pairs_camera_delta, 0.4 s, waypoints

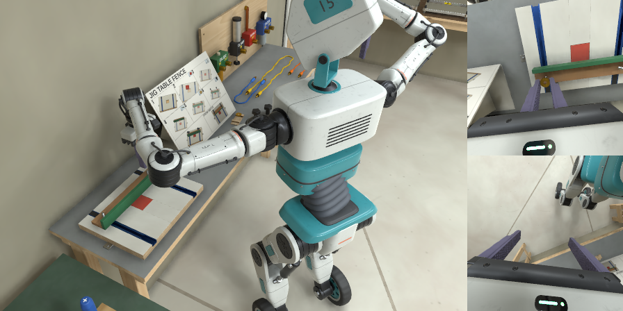R 465 -389 1531, 0 78 63, -88 30 -37, 128. L -309 21 1346, 1 77 64, -47 57 -68, 25. Base. Camera 965, 0 -77 -63

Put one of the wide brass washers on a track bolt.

R: position x=+0 y=+0 z=+0 | L: position x=-6 y=+11 z=+4 rotation rx=-0.3 ry=-0.3 rz=+0.3 grip=-24 | base forward=+0 left=+0 turn_left=+0.0
